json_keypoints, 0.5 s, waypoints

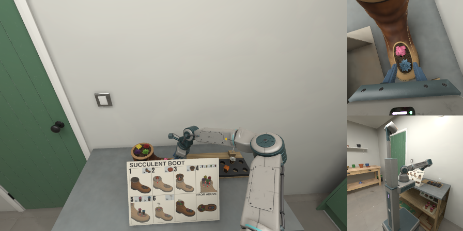R 641 114 104, 8 39 -92, 98 -20 0, 43. Base. Camera 12 146 823, 83 -4 -55, -5 -100 0
{"arm": {"points": [631.0, 66.4, 213.4, 609.7, 120.1, 103.5, 671.7, 107.2, 103.5]}, "base": [0.0, 0.0, 0.000]}

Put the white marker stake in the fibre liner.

{"arm": {"points": [635.4, -1.4, 268.7, 630.7, 56.7, 159.2, 686.8, 27.4, 159.5]}, "base": [-0.1, 0.0, 0.000]}
